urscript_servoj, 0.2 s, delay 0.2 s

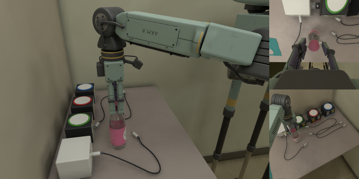R joints -54 109 80 99 70 97 138, 719 11 175, 0 0 -100, -10 -100 0, 50. Torso joints 589. Base. Camera 792 509 464, -24 -87 -43, -96 27 -1
servoj([-0.9363, 1.8939, 1.3969, 1.7221, 1.2224, 1.6857, 2.4061])
rq_move(148)
set_torso([0.589])
set_base([0.000, 0.000, 0.0000])

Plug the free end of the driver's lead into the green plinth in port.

servoj([-0.9301, 1.9219, 1.3663, 1.6878, 1.1936, 1.7208, 2.4178])
set_base([0.000, 0.000, -0.0001])
